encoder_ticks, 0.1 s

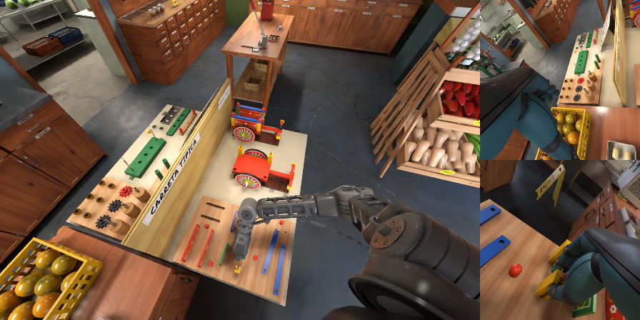R joints 5 42 -45 98 74 -66 -89, 289 -161 947, 0 1 -100, -42 91 1, 15, tips 15 32 124, 23 62 125, 6 62 125, -10 40 63. L joints 37 78 6 113 98 -97 2, 420 401 1542, 0 0 -100, -88 47 0, 96, tips 15 12 123, 21 -106 124, 4 -106 125, -13 -107 122. Torso joints 730. Base. Head -48 55. Camera 209 -53 1804, 39 -43 -81, -74 -67 0
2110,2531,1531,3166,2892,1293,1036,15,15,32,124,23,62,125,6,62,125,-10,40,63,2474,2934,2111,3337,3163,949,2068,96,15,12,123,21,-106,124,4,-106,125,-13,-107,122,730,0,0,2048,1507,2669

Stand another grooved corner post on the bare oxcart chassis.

2108,2568,1559,3224,2910,1281,1085,0,18,61,112,21,45,119,5,47,118,-10,40,61,2474,2934,2111,3337,3163,949,2068,96,15,12,123,21,-106,124,4,-106,125,-13,-107,122,730,0,0,2048,1507,2669
